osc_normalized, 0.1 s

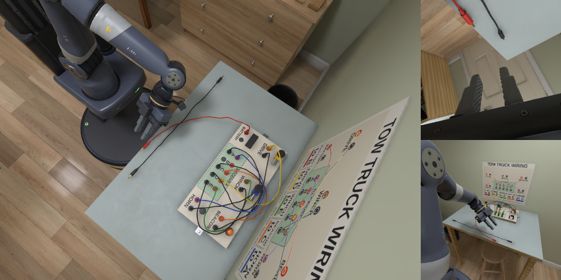R 416 -82 135, -8 -74 -66, 96 -22 14, 28. Base. Camera 708 -176 831, -13 29 -95, 80 59 7

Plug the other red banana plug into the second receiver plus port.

[-0.002, -0.002, -0.123, -0.055, 0.082, 0.071, 0.49, 0.000, 0.000, 0.000]
